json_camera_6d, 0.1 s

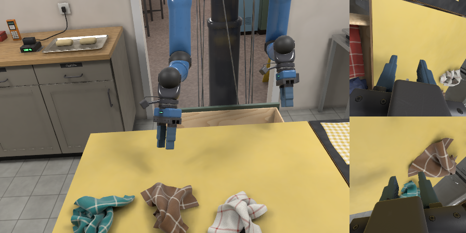R -31 95 1050, -7 100 2, 62 5 -79, 40. L 429 -48 1199, 6 100 2, -4 2 -100, 40. Base. Camera 1547, -7 -84 -54
{"right": {"position": [-0.031, 0.095, 1.050], "rotation": [0.784, 0.041, 0.619, 0.617, 0.053, -0.785], "gripper": 0.040}, "left": {"position": [0.429, -0.048, 1.199], "rotation": [0.997, -0.060, -0.045, -0.044, 0.022, -0.999], "gripper": 0.040}, "base": [0.000, 0.000, 0.000]}

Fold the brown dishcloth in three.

{"right": {"position": [-0.051, 0.117, 1.032], "rotation": [0.692, 0.046, 0.720, 0.717, 0.071, -0.693], "gripper": 0.040}, "left": {"position": [0.430, -0.049, 1.199], "rotation": [0.997, -0.059, -0.045, -0.044, 0.022, -0.999], "gripper": 0.040}, "base": [0.000, 0.000, 0.000]}
